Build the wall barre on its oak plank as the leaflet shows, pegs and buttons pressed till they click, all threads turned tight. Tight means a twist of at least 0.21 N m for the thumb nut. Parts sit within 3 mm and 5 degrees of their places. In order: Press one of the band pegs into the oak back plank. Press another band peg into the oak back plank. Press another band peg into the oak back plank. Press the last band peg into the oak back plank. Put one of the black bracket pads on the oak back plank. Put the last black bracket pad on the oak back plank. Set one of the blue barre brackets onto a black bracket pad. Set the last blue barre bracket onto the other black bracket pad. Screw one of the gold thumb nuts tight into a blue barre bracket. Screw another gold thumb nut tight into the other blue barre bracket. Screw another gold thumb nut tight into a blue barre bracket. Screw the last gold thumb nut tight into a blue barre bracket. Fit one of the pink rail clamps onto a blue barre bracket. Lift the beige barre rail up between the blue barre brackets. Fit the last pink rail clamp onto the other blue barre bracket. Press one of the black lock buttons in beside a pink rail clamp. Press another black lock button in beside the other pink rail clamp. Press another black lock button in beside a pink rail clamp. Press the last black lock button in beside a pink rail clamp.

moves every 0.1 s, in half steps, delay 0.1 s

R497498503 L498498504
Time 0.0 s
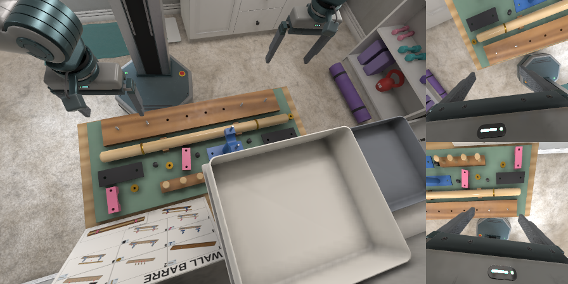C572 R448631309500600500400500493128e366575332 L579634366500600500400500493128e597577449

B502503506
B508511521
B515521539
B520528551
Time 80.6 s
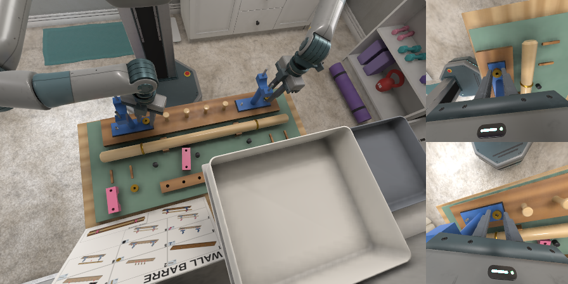C572 R455682326483598495598517502036e383610314 L579681358483598496525500403027e614596441

R499498501528346507500
R497498503527346508500e504474496
R497498503527346508500
R499498501525346506500
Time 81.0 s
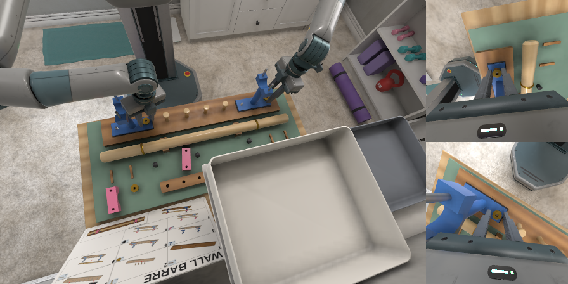C572 R456682326483598495564515575036e384606314 L579681358483598496525500403027e614596441

R499498501527346505500
R499498501527346505500
R497498500527346508500
R497498500527346508500e509478497
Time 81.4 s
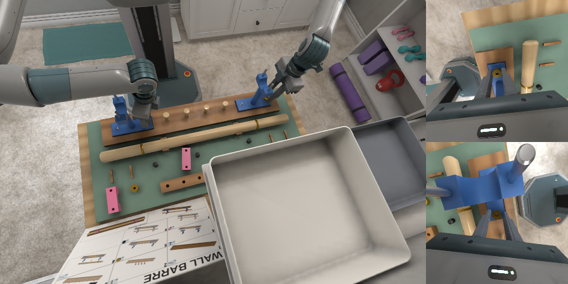C572 R456682326483599495489503599036e384603313 L579682358483598496525500403027e614596441

R499498501527346508500
R499498501527346508500
R499498501527346505500
R499498501527346505500
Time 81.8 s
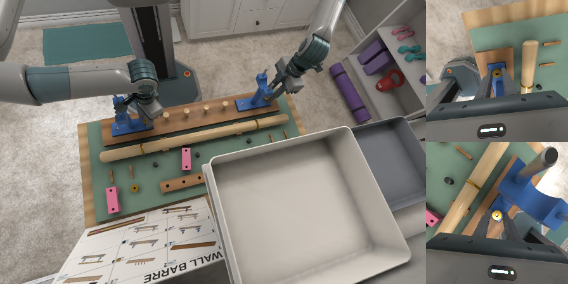C572 R456682326483598495420489559036e385600313 L579682358483598496525500403027e614596441

R497500503527346505500e504480499
R497500503527344508500
R499498501525344506500
R499496501525346506500
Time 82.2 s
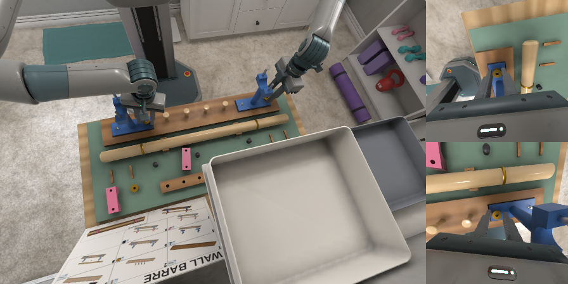C572 R456683326483599495403483481036e386597313 L579682358483598496525500403027e614596441

R499498501525346506500
R499498501527346508500
R499498501527346508500
R497498500524352508500
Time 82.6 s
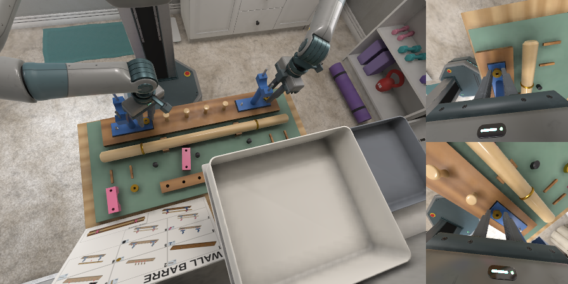C572 R456682326483599495449488415036e386595312 L579681358483598496525500403027e614596441

R497498500518390505500e504484499
hold
hold
hold
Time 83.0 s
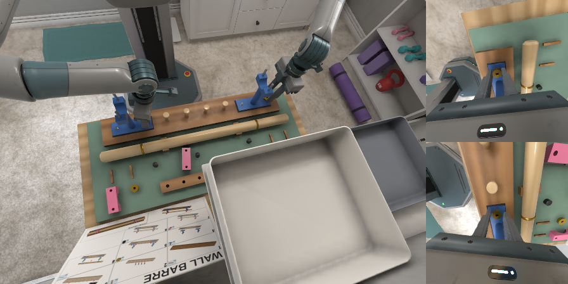C572 R456682326483598495503496400036e387593312 L579682358483598495525500403027e614596441

hold
hold
R497500503500500500489 L499498501506464500508
L499498501513430502500
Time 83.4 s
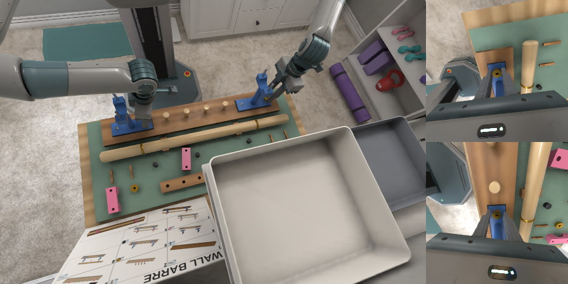C572 R456682326483598495505496400036e387593312 L579681358483598495525500403027e614596441

L499498501517398503500
R499498501499508499500 L497500500520386503500
R499498501492544497500 L497500500521380505500e500496494
R499500501485590495500 L497498500521380505500
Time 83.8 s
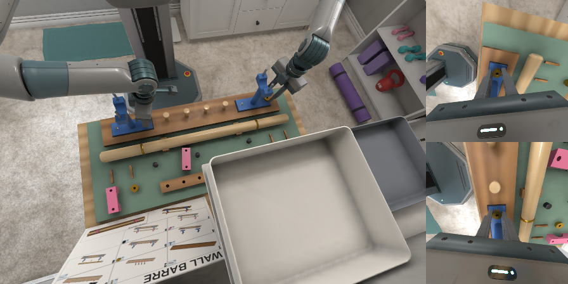C572 R456682326483598495503496400027e386593312 L579682358484599496569508428028e614597441

R499498501478626494500 L499498501520378506500
R499500501475644494500 L499498501518384505500
R499500501475650494500 L499500501514414503500
R499500501475654494500 L499502501507456502500
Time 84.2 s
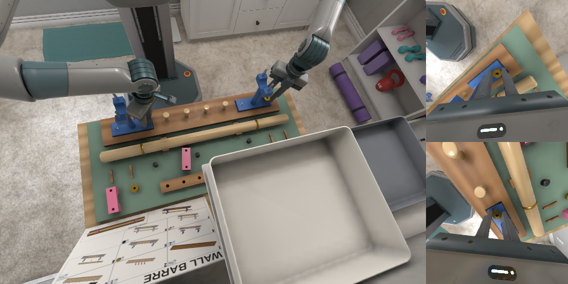C572 R456682326483599495444487418027e386595312 L579682358483598496597516483028e614596441

R499500501473654492500 L499504501496522498500
R499500501473654492500 L499502501486580497500
R499500501473654492500 L499502501479622495500e500496494
R499500501475656494500 L499502501478642494500
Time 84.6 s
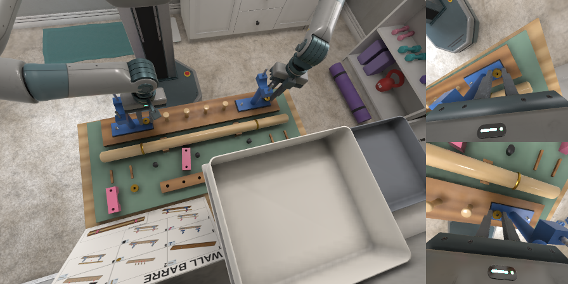C572 R456682326484599495402483486027e385598313 L579682358483598495595515474028e614597441

R499500501475656494500e501516501 L499502501475650494500
R499500501475656494500 L500500500473652492500
R499500501473654492500 L500500500473654492500
R499500501472654493500 L499498501473652492500
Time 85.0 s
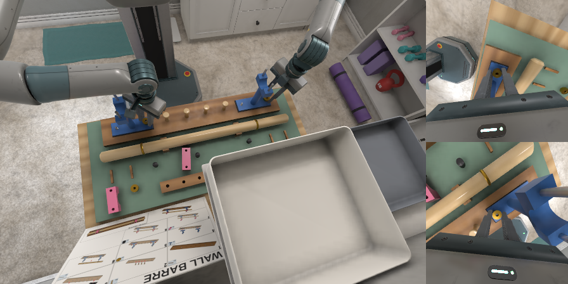C572 R456682326483598496424490564027e385601313 L579682358483598496549505413028e614596441

R499500501472654493500 L499498501475652494500
R497498500473654492500e496518501 L499498501475652494500
R497498503473654492500 L499498501475652494500e500498494
R497498503473654492500 L499496501475652494500
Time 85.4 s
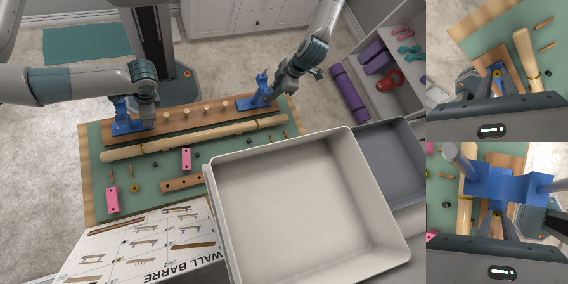C572 R456683326483598496494503600027e384604313 L579683358483599496472491404028e614597440

R497498503473656492500 L498496504475652494500
R497498503472656493500 L498496504475652494500
R497500503472656493500 L498496504473652495500
R499500501472654493500 L498496504476644495500
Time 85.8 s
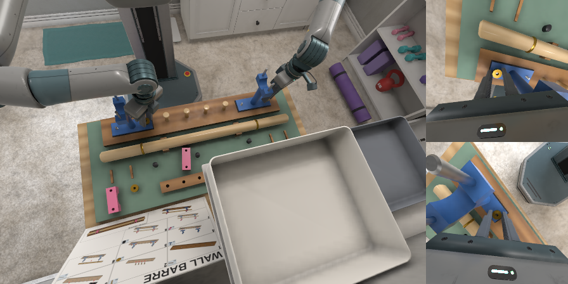C572 R456682326483599496569515571027e384607314 L579683358484599496412483456028e614597440

R499500501473654492500e501524504 L500498506482606495500
R499500501473654492500 L501498504489564497500
R499500501473654492500 L501498504
R499500501475654494500
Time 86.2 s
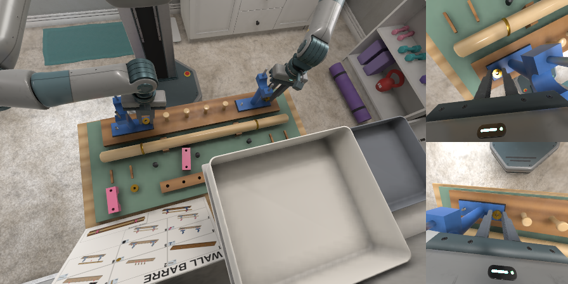C572 R456682326484599495599516497027e383611314 L579682358483598495402484510028e614597441

R499500501475656494500 L501498504501502499500
R499500501475648494500
R499500501482610495500
R499500501489566497500
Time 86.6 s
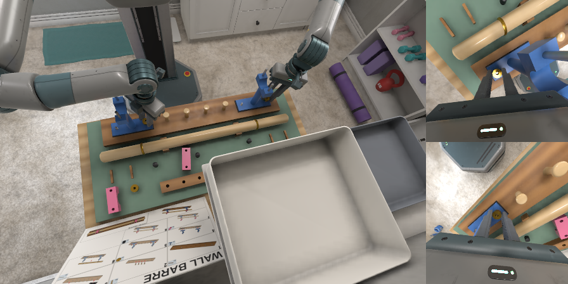C572 R456682326483598495566508425027e383616315 L579682358483598495402484513028e614597441

hold
hold
hold
hold
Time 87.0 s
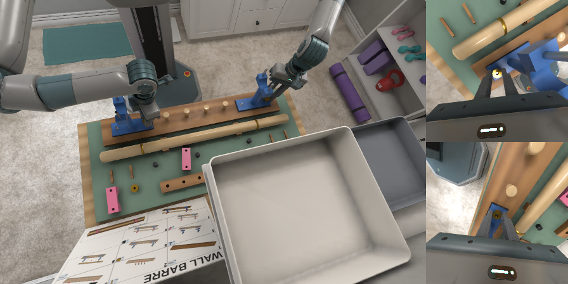C572 R456683326483598496550505414027e383617315 L579682358483598495402484513028e614597441

R499498501507454502509e502484496 L501498504508456500510
R497498503514408503500 L500496503516414502508e500496494
R496498501521370505500 L497496503521376505500
R496498501525354506500 L496496501524362505500
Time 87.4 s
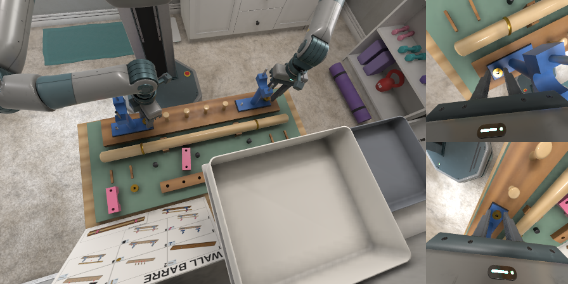C572 R456683326483598495570508429036e383614315 L580682358483599496402483488036e614597441

R496500501527348508500 L496496501524358505500
R499498501525346506500 L497496500524356505500e500496494
R499498501525346506500 L497498500524356505500
R499498501525346506500 L497498500522354506500
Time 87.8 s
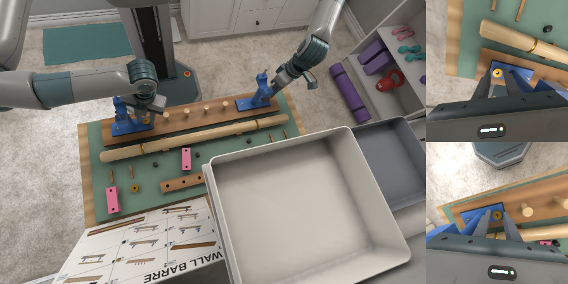C572 R456683326483598495599517502036e383610314 L579682358484599496438486423036e614597441

R499498501525346506500 L499498501524354508500
R499498501527346508500e504474496 L499498501524354508500
R499498501528346507500 L499498501525354506500
R499498501527346508500 L499496501525356506500
